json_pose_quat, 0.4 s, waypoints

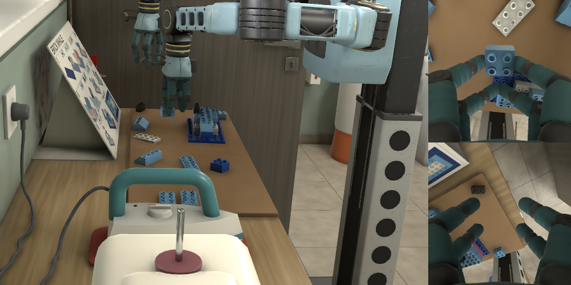R 544 -263 161, 0 0 -100, -45 -89 0, 44, tips 19 -30 131, 19 30 131, -19 30 131, -19 -30 131. L 479 69 100, 1 0 -100, 15 -99 0, 25, tips 18 20 130, 19 -21 131, -19 -6 126, -19 4 125. Base. Camera 583 1559 506, -13 -94 -31, -99 12 6
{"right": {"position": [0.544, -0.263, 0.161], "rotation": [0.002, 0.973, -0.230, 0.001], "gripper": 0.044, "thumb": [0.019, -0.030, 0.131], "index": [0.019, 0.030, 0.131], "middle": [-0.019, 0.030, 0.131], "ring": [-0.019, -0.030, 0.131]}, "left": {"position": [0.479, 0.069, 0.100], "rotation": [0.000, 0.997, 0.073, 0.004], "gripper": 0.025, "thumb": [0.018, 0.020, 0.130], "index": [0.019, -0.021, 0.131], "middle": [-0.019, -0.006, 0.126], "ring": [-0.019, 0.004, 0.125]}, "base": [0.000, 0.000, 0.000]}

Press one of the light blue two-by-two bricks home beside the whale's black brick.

{"left": {"position": [0.383, -0.036, 0.130], "rotation": [-0.001, 1.000, -0.004, 0.002], "gripper": 0.010, "thumb": [0.018, -0.007, 0.118], "index": [0.019, 0.020, 0.107], "middle": [-0.019, 0.017, 0.111], "ring": [-0.019, -0.017, 0.111]}}
